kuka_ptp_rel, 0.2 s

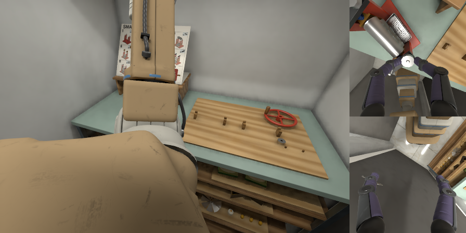R joints 161 17 -127 96 -77 61 64, 347 -215 298, 0 0 -100, 0 100 0, 126, tips 0 -74 146, 0 74 147. L joints -6 146 -95 81 28 62 -71, 64 720 205, 0 0 -100, 100 -4 0, 24, tips 0 21 146, 0 -20 146. Torso joints 395. Base. Head 80 36. Camera 45 89 479, 14 79 -59, 99 -17 0

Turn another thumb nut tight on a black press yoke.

L: PTP_REL {A1 -1.67, A2 -1.10, A3 -3.12, A4 -1.53, A5 8.63, A6 -0.69, A7 -17.43}
L: GRIP(9.5)
L: SET_thumb({thumb_x 0.0, thumb_y 4.6, thumb_z 1.5})
L: SET_index({index_x 0.0, index_y -8.2, index_z 3.4})
